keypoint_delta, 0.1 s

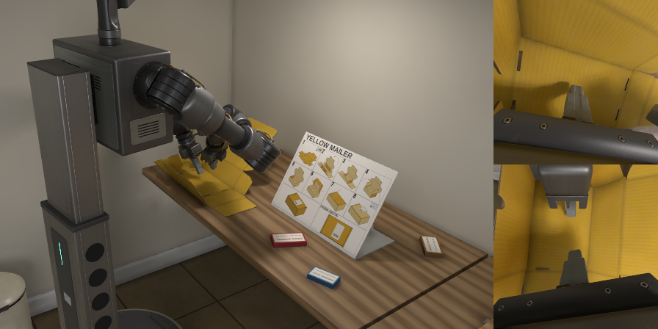R -108 787 1753, -8 88 48, 56 -35 75, 0. L -168 847 1833, 36 93 -4, 56 -26 -78, 0. Base. Camera 887, 1 41 91, 100 -3 0

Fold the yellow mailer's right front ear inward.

R467484449516504492504501497 L505525492503498496498500503 B500500500
